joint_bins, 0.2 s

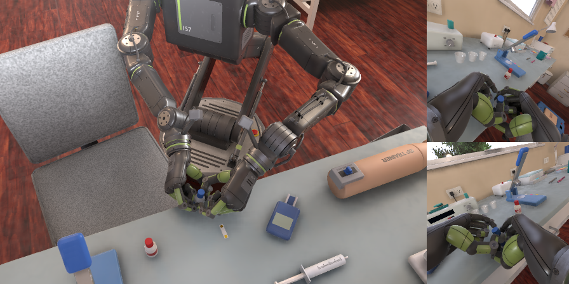R joints 82 -20 -88 34 -144 23 -69, 663 283 15, 22 81 -54, 97 -15 16, 6, tips 17 33 106, 18 63 107, 6 45 62, -10 43 56, -22 41 51. L joints 77 57 -73 78 94 -30 53, 668 272 40, 30 -78 -55, -94 -34 -3, 15, tips 17 -26 107, 17 -68 108, 6 -44 75, -10 -40 66, -21 -39 59. Torso joints 174. Camera 1031 474 720, -59 -27 -76, -41 91 -1

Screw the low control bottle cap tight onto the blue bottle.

129 128 128 128 129 128 127 0 128 128 128 128 128 128 128 128 128 128 128 128 128 128 128 129 132 124 151 43 125 225 36 128 128 128 128 128 128 128 128 128 128 128 128 128 128 128 127
